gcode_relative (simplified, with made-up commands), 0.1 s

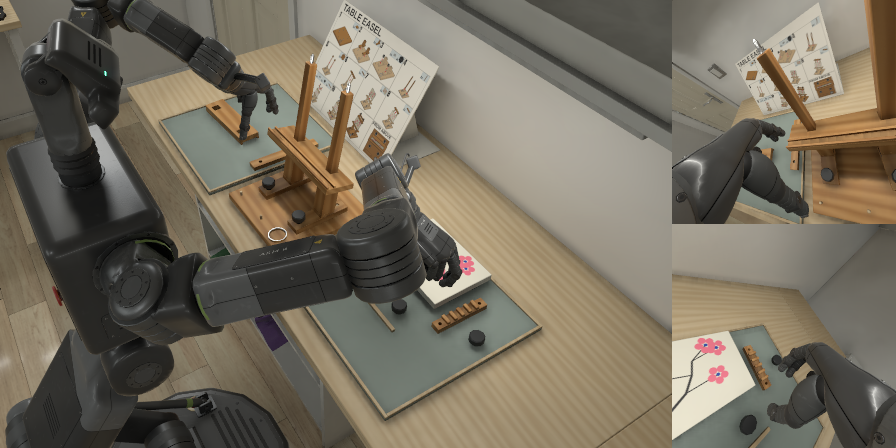R 500 -253 1010, -1 0 -100, 50 -87 0, 48, tips 15 15 125, 24 79 125, 6 78 125, -10 40 66, -21 39 59. L 400 246 1091, -1 0 -100, -87 -49 1, 96, tips 15 11 124, 24 -104 125, 6 -104 125, -10 -40 66, -22 -39 60. Base. Camera -51 -811 1887, 37 61 -70, 85 -53 0

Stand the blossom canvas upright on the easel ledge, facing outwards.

T1 G91 G1 X7.4 Y1.3 Z-1.2 A2.2 B-0.1 C-1.0 S54.1
T1 M100 (thumb) 0.0 -4.0 0.0
T1 M100 (index) 0.0 3.9 0.0
T1 M100 (middle) 0.0 5.2 0.2
T2 G91 G1 X2.5 Y-9.3 Z0.6 A-0.5 B0.4 C0.5 S96.0
